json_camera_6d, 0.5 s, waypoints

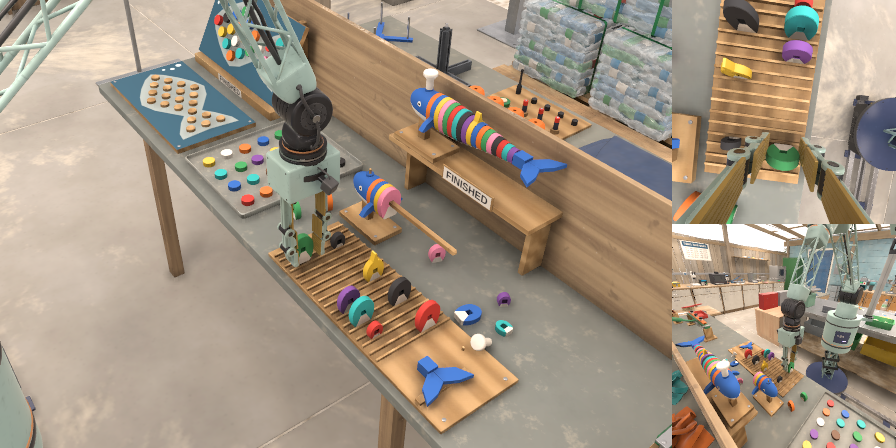R -64 50 1468, -1 77 64, -81 37 -45, 51. Base. Camera 1027, 0 -77 -63
{"arm": {"position": [-0.064, 0.050, 1.468], "rotation": [0.583, 0.523, -0.622, -0.812, 0.366, -0.454], "gripper": 0.051}, "base": [0.000, 0.000, 0.000]}

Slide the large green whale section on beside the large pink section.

{"arm": {"position": [0.006, -0.005, 1.398], "rotation": [0.583, 0.523, -0.622, -0.812, 0.367, -0.453], "gripper": 0.042}, "base": [0.000, 0.000, 0.000]}
